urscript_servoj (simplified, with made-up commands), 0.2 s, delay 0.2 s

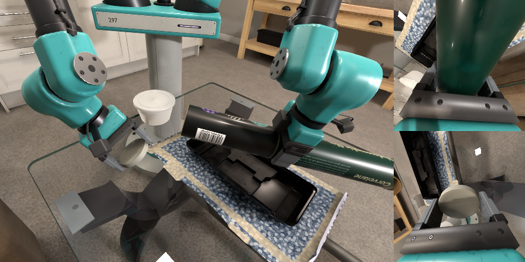R joints -9 78 74 28 32 -55, 654 25 165, -7 56 -83, 63 -62 -47, 76. L joints 15 63 85 -20 40 88, 636 370 193, -16 -16 -97, 98 -11 -14, 72. Camera 975 165 502, -77 2 -63, -3 100 7
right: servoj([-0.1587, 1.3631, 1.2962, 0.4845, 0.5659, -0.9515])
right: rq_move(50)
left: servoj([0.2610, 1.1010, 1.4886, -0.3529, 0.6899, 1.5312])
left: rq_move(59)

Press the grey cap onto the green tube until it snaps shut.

right: servoj([-0.0957, 1.3081, 1.3540, 0.9075, 0.7035, -1.2342])
right: rq_move(77)
left: servoj([0.2600, 1.0997, 1.4911, -0.3587, 0.6888, 1.5374])
left: rq_move(85)
